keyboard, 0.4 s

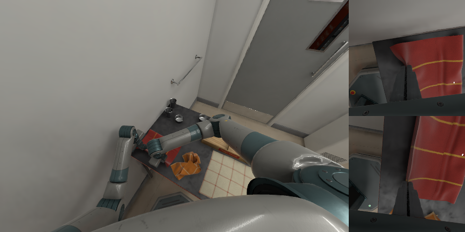R -76 783 265, 6 99 11, 48 -12 87, 2. L -229 783 354, 6 99 12, 48 -13 87, 2. Base. Head -12 50. Camera 1634, 0 77 64, 100 0 0

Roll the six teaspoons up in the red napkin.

R> d12 r31 w21 i4 l2 x2 L> d11 r31 w22 i4 l2 z3
